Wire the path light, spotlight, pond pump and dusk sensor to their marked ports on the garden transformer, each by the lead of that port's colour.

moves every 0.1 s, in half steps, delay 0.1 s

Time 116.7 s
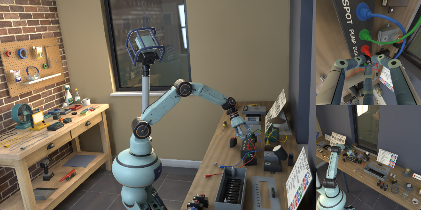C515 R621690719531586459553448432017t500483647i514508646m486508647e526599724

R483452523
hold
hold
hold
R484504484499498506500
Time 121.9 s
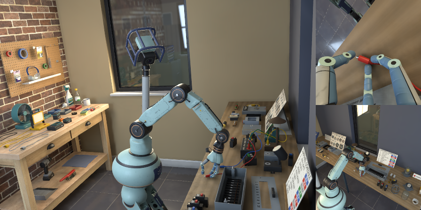C515 R555724658466594502594534495032t500457646i513506646m487507646e522601682

Ri486493491
Ri490497493m510497493
Ri491501496m509501496
hold
hold
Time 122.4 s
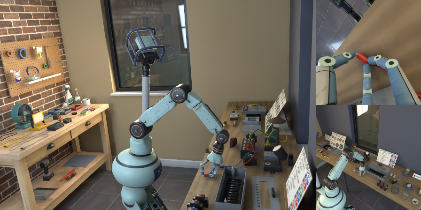C515 R555725658466594502594534495025t500457646i509502643m491502643e523601682

hold
hold
hold
R500480500
R500460500
R500452500
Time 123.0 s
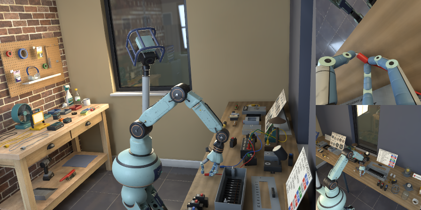C515 R555720658466594502594534495025t500457646i509503643m491503644e521599683

R500458500
R500476500
R500492500
hold
hold
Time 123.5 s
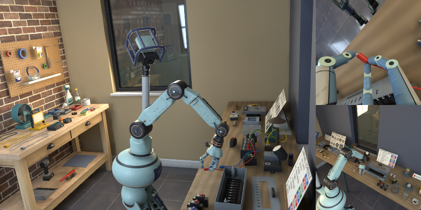C515 R555714658466594502594534495025t500457646i509503643m491503644e518596684

hold
hold
hold
Rt500510500
Rt500516500
hold
